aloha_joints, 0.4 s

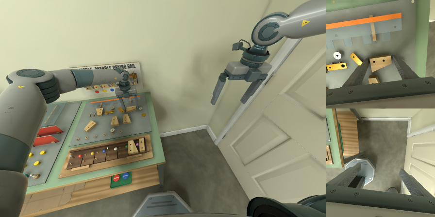R joints -26 135 29 122 -57 66 -133, 474 -322 277, 0 0 -100, 0 -100 0, 128. L joints 92 26 -110 72 -83 72 -126, 724 190 26, 0 0 -100, 15 -99 0, 82. Torso joints 727. Base. Camera 137 -7 598, 70 -5 -72, -7 -100 0
[1.601, 0.446, -1.922, 1.265, -1.446, 1.254, -2.194, 0.64, -0.451, 2.353, 0.506, 2.131, -0.997, 1.159, -2.328, 1.00, 0.727, 0.000, 0.000, 0.000]

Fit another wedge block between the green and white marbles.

[1.601, 0.444, -1.922, 1.263, -1.445, 1.255, -2.194, 0.24, -0.451, 2.352, 0.506, 2.131, -0.997, 1.159, -2.329, 1.00, 0.727, 0.000, 0.000, 0.000]
